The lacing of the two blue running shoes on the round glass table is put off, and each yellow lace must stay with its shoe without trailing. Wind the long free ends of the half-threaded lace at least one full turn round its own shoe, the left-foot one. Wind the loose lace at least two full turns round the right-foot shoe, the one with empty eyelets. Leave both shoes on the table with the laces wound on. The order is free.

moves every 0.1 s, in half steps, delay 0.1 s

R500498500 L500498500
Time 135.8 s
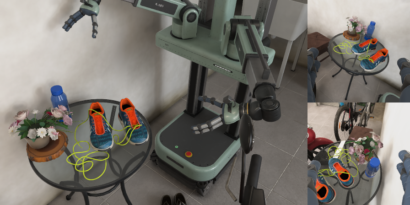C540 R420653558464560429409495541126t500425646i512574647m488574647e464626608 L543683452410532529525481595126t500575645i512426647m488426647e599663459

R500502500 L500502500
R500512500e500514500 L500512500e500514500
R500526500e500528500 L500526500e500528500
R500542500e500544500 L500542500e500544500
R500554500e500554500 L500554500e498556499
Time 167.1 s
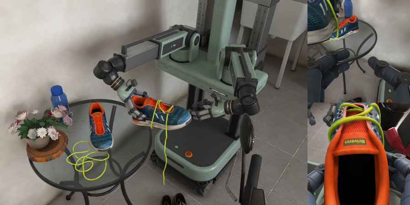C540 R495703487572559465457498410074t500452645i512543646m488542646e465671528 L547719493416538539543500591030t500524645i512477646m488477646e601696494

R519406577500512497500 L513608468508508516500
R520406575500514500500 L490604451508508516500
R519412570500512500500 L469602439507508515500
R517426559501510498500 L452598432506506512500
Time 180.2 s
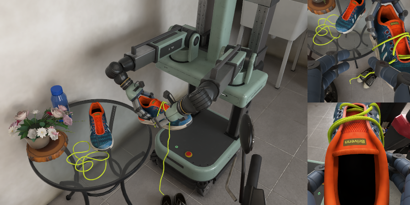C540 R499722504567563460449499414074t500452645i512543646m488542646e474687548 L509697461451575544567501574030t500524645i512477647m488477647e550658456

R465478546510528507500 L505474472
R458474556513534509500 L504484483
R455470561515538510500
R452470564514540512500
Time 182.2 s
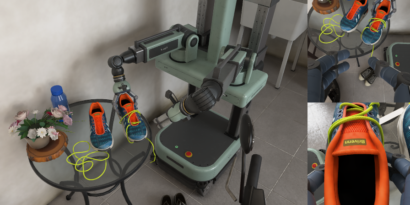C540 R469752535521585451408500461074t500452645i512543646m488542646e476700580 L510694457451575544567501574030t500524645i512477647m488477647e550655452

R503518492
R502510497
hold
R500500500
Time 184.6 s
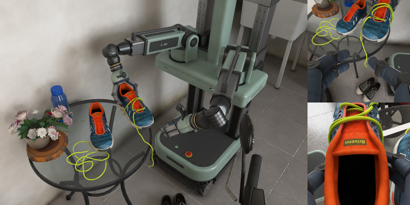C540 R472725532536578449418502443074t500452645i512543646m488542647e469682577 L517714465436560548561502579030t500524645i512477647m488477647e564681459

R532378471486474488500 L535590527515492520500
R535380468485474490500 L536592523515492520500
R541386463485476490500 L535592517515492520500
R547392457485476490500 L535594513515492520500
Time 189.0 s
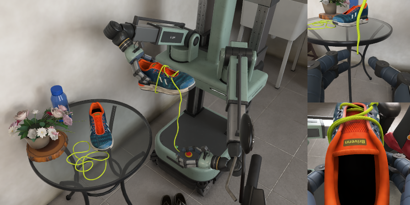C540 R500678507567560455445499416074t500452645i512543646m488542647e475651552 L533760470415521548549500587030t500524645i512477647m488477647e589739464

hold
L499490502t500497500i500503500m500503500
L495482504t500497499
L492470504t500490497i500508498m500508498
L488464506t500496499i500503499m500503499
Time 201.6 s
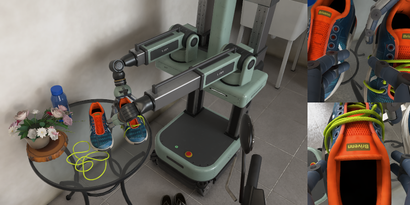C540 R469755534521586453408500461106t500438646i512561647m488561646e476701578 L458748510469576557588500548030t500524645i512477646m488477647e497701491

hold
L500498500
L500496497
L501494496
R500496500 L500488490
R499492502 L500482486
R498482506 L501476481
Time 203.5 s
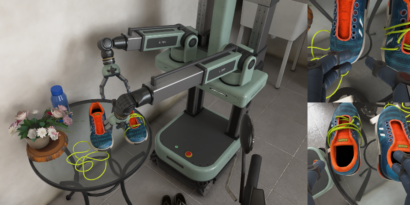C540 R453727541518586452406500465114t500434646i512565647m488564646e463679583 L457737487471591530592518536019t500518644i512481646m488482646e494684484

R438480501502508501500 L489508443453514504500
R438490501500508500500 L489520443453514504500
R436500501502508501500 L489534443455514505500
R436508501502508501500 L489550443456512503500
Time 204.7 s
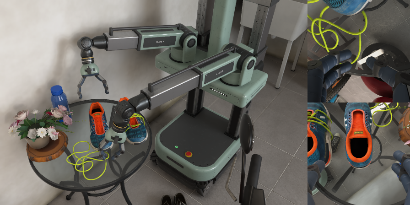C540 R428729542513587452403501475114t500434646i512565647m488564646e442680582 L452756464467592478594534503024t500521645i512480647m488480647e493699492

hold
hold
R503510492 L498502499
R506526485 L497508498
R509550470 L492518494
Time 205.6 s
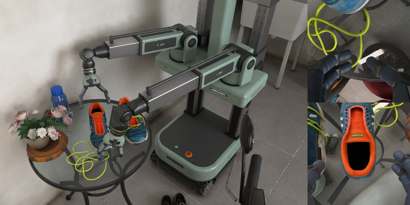C540 R430744533513587452403501476114t500434646i512565647m488564646e444692575 L450761462467592478594534503024t500521645i512480647m488480647e490704490

R510568461t500507500i500494500m500493500 L492524494t500496500i500505500m500505500
R509554470t500513500i500488500m500487500 L493520495
R506540477i500488500m500487500 L495516497t500496500i500505500m500506500
R505526486t500507500i500488500m500488500 L497512498t500496500i500505500m500506500
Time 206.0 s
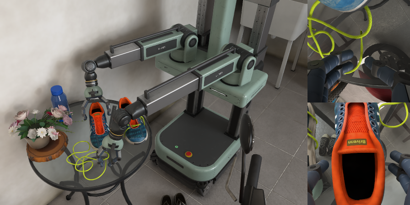C540 R431754528513587452403501476093t500444646i512555647m488554646e445701570 L448765461467592478594534503015t500517645i512484647m488485647e489707489

R504512491t500504500i500488500m500487500 L498512499t500496501i500505500m500506500
R501506496t500504500i500488500m500487500 L498512499t500497501i500505500m500506500
Rt500506500i500488500m500493500 L500512500t500498502i500506500m500506500
R501500498t500508500i500502500m500502500 L500512500t500498502i500506500m500506500
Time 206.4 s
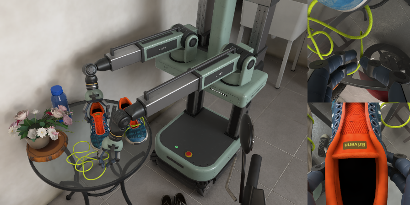C540 R432756526512587452403500476077t500449646i512543647m488542646e445702569 L448766461467592478594534503000t500508644i512490647m488492647e488708489

Rt500502500i500498500m500497500 Lt500499502i500506500
Rt500512500i500490499m500488499 Lt500499502i500506500m500506500
Rt500520499i500480498m500479498 Lt500499501i500506499m500506499
Rt500524498i500479497m500479497 Lt500498501i500506499
Rt500527497i500477497m500477497 Lt500501500i500503498m500504498
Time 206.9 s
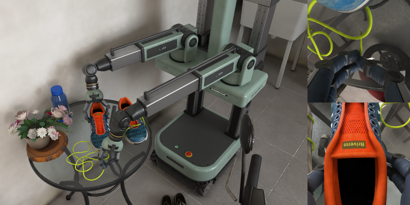C540 R432756526512587452403500476074t500450646i512542646m488541646e445702569 L448766461466592478594535503000t500504645i512495648m488496648e489708489

Lt500493496i500510495m500510495
Lt500485491i500516492m500517491
Lt500479488i500521490m500521489
hold
Lt500483489i500518491m500518490
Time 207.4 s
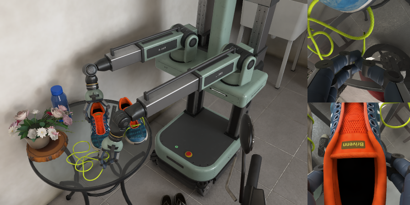C540 R432756526512587452403500476074t500450646i512542647m488540647e445702569 L448766461466592478594535503000t500500643i512497646m488499646e488709489

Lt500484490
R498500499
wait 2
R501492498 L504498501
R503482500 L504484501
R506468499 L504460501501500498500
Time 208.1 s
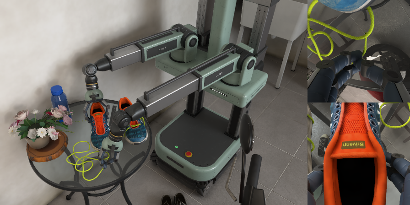C540 R432756526512587452403500476074t500450646i512542647m488540647e445702569 L448766461467592479594535503000t500500643i512499646m488500646e489708489

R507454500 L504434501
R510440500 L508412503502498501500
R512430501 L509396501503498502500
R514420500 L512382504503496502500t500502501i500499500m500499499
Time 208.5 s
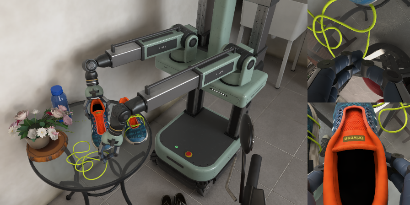C540 R433747526512587452403500476074t500450646i512542647m488540647e447694569 L449753462467592479594535504000t500500643i512499646m488500646e490697489

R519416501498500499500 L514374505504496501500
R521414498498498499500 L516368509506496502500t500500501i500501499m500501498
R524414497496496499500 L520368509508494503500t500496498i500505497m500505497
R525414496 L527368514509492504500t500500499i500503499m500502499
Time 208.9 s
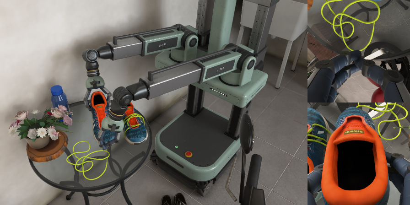C540 R436733526513587452403500475074t500450646i512542647m488540647e449683569 L451731463466592481593536507000t500501644i512496646m488497646e492678489

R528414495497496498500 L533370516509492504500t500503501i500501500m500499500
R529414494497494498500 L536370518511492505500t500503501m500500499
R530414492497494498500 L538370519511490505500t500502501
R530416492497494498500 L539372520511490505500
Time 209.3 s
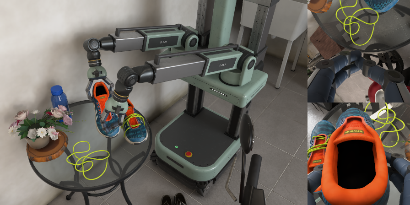C540 R441718525515586451404501472074t500450646i512542647m488540647e452671569 L457708466464592485591538515000t500503643i512496647m488496646e498658490

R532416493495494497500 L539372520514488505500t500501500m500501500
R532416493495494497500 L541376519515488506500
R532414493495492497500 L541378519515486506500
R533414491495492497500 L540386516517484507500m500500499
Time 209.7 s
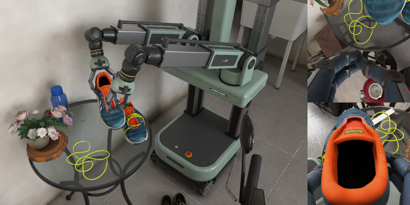C540 R447704524518584449405502468074t500450646i512542647m488540647e455660568 L464687469462592490589540525000t500503643i512496647m488497646e505640490

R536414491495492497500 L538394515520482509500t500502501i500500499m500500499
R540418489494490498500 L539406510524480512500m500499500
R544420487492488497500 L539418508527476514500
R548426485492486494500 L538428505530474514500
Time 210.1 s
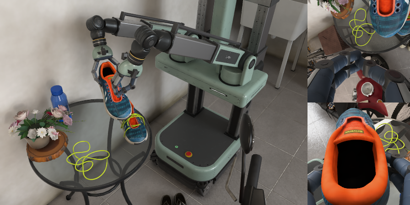C540 R453690522522583448407502463074t500450646i512542647m488540647e458649567 L471670472457590497582541540000t500503643i512496646m488496646e513627489

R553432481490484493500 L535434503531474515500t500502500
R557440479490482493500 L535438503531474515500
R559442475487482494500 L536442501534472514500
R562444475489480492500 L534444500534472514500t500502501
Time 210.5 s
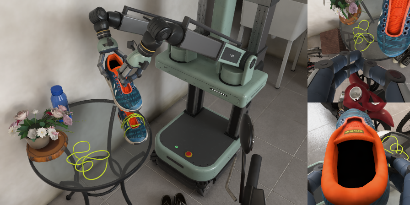C540 R463679518530579446411503454074t500450646i512542647m488540647e462642565 L476659473449586506570538560000t500503642i512496646m488496646e522619484

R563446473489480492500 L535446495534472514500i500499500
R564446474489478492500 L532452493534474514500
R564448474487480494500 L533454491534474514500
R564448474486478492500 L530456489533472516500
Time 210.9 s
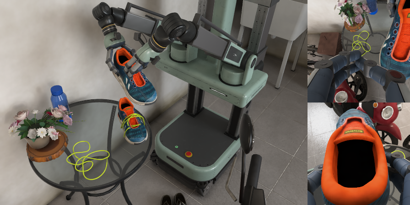C540 R474670513540574446418503443074t500450646i512542647m488540647e466637561 L482650472440579514556529578000t500503643i512496646m488496646e532616480

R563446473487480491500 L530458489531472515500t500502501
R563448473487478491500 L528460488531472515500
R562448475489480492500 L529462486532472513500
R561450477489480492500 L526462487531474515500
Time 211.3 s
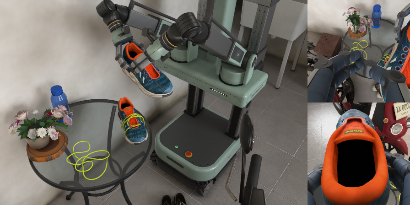C540 R486661509550568447426502433074t500450646i512542647m488540647e470633556 L487643470431570517539517590000t500503643i512496646m488496646e541614476

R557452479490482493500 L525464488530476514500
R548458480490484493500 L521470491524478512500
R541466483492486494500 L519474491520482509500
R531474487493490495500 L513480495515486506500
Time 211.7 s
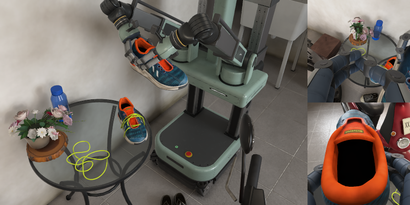C540 R495654505558563449433501426074t500450646i512542647m488540647e473629552 L490637468423562517526505597000t500503643i512496646m488496646e548614475

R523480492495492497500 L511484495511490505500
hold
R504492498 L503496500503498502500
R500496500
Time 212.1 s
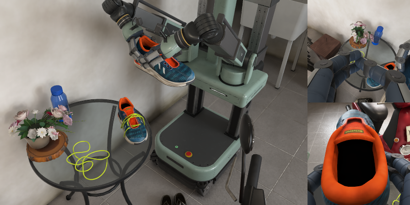C540 R498652504560562450436500423074t500450646i512542647m488540647e475628551 L492635467421559517521500598000t500503643i512496646m488496646e550614474

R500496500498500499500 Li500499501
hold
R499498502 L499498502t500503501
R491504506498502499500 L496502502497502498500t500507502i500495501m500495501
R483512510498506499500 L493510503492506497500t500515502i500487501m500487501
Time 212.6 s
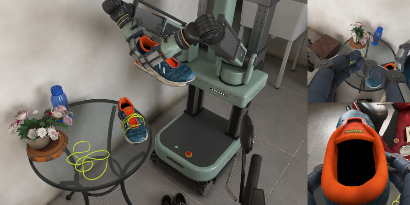C540 R498652504560561449436500423074t500450646i512542647m488540647e474628551 L492636467421559517521500598000t500505643i512495647m488495646e550614474

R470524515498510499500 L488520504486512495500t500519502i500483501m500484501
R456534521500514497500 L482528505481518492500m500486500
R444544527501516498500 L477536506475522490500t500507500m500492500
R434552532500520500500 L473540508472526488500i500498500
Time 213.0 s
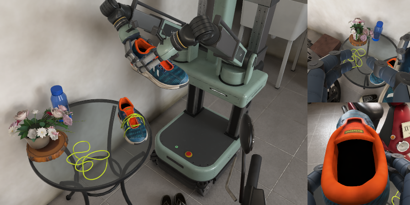C540 R491658507557561445430500428074t500450646i512542647m488540647e471633556 L489640468426564518531509595027t500523645i512479648m488479647e545615474

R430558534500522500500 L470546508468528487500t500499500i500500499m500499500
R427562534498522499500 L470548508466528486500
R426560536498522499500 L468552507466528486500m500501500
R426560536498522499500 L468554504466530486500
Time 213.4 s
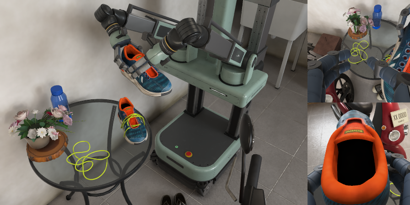C540 R478669512549561438421500438074t500450646i512542647m488540647e465643565 L484649469434573516547523585026t500522645i512479647m488479647e536618476

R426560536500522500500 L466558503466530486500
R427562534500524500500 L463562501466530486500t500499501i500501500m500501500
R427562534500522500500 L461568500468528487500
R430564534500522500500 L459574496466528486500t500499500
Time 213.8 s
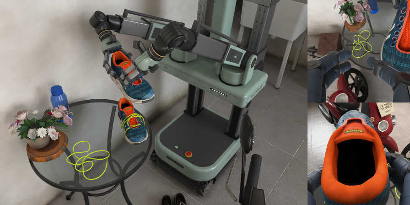C540 R465680518541561431414500449074t500450646i512542647m488540647e459653573 L477660469443581512564534569025t500522646i512479647m488480647e526623478

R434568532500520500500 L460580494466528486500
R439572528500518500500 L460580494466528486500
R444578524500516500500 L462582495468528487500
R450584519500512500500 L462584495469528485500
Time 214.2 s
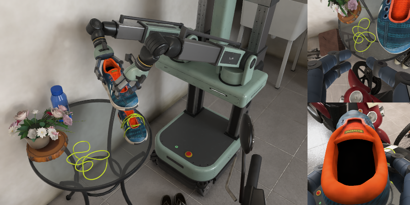C540 R453693523533561427409501459074t500450646i512542647m488540647e454663579 L471675467452588504577540549024t500521645i512480647m488480647e516632481

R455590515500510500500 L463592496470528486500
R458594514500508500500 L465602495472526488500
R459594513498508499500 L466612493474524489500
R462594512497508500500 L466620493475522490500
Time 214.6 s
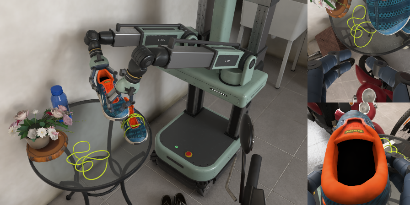C540 R445709525529560426407501464074t500450646i512542647m488540647e449677582 L464693466459591496587541529024t500521645i512480647m488480647e507646484

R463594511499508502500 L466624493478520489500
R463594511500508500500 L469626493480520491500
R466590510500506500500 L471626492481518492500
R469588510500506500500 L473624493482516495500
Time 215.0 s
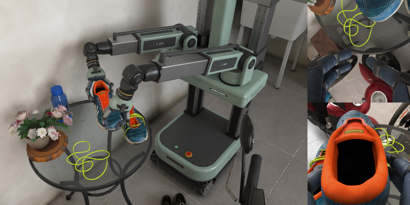C540 R439726527526560424405501468074t500450646i512542647m488540647e446691584 L458715464463592489592538513024t500521645i512480647m488480647e500664487

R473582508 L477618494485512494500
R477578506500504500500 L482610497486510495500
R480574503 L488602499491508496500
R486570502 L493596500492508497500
